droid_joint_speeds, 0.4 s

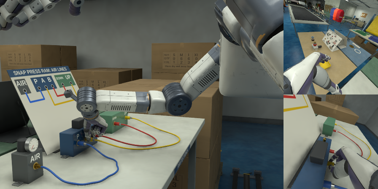R joints 42 0 -39 60 -17 -104 132, 648 -161 52, 37 -5 -93, -16 -99 0, 0, tips 10 45 120, 15 68 126, 7 45 63, -10 43 56, -22 42 51. L joints -37 55 91 141 71 -99 97, 317 491 446, 69 -26 -68, -27 -96 9, 96, tips 15 12 123, 21 -106 124, 4 -106 125, -13 -107 122, -28 -104 102. Torso joints 814. Base. Camera 59 804 387, 35 -93 -14, -94 -35 0

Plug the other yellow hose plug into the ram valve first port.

[-0.08, 0.06, 0.00, 0.18, -0.01, -0.07, -0.02, 1.00, 0.000, 0.000, 0.000, 0.000, 0.000, 0.000, 0.000, 0.000, 0.000, 0.000, 0.000, 0.000, 0.000, 0.000, 0.000, 0.01, -0.01, 0.03, 0.01, 0.02, -0.02, -0.01, 0.00, 0.000, 0.000, 0.000, 0.000, 0.000, 0.000, 0.000, 0.000, 0.000, 0.000, 0.000, 0.000, 0.000, 0.000, 0.000, 0.000, 0.000, 0.000, 0.000]
